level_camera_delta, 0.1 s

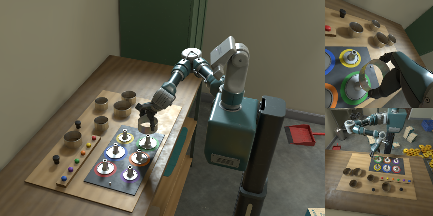R -25 1019 1321, 0 100 0, -46 0 89, 86, tips 15 -2 124, 24 98 125, 6 98 125, -10 42 56, -22 41 51. Base. Camera 1135, 2 58 82, 100 -4 0

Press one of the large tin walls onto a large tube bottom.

R502513467500500500485t505568482i497463499m499467495r500500500l501499501
